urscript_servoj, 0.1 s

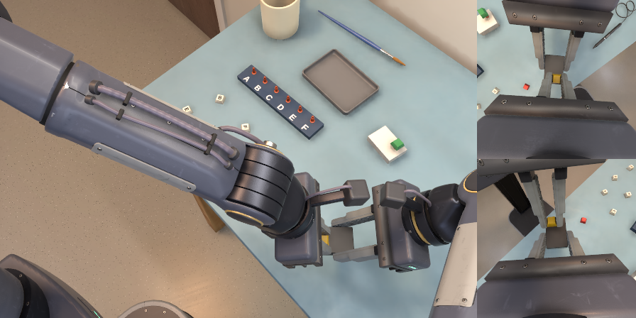R joints 14 68 34 52 -15 97 -121, 531 -107 896, -52 48 -71, 67 74 0, 40. L joints -23 49 15 92 -42 37 20, 504 -90 916, 27 -25 -93, -67 -74 0, 17. Torso joints 498. Camera 343 -195 1573, 21 39 -90, 76 -64 -10
servoj([0.2501, 1.1870, 0.5909, 0.9047, -0.2576, 1.6846, -2.1065]) # right
rq_move(163) # right
servoj([-0.4004, 0.8519, 0.2581, 1.5978, -0.7320, 0.6442, 0.3475]) # left
rq_move(215) # left
set_torso([0.498])

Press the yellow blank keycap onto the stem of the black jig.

servoj([0.2501, 1.1875, 0.5916, 0.9028, -0.2559, 1.6868, -2.1057]) # right
rq_move(255) # right
servoj([-0.3995, 0.8488, 0.2611, 1.5959, -0.7288, 0.6488, 0.3440]) # left
rq_move(225) # left
